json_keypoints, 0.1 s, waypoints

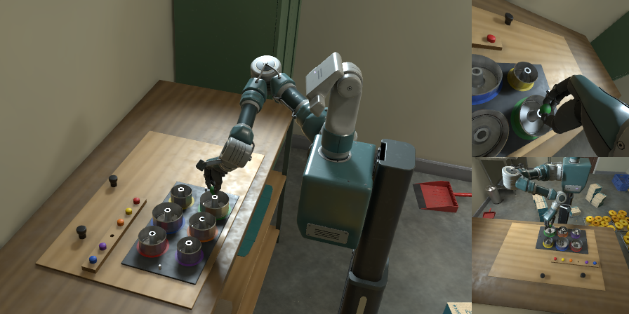R 407 -146 106, 0 0 -100, 70 -71 0, 11, tips 15 32 124, 24 60 126, 6 56 125, -10 43 56, -22 41 51. Base. Camera 20 1081 1135, 21 -79 -58, -96 -28 4
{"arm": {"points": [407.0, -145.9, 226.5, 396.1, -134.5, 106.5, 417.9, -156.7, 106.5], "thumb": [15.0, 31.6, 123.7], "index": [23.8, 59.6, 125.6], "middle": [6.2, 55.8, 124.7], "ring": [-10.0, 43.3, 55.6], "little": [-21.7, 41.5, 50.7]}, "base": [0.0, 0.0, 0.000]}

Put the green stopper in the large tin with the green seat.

{"arm": {"points": [405.1, -147.6, 222.7, 397.5, -140.4, 102.8, 411.4, -154.8, 102.7], "thumb": [16.0, 45.6, 119.8], "index": [21.3, 47.4, 121.3], "middle": [6.2, 49.8, 121.7], "ring": [-10.4, 42.7, 55.7], "little": [-21.3, 41.5, 50.7]}, "base": [-0.4, -0.4, 0.000]}
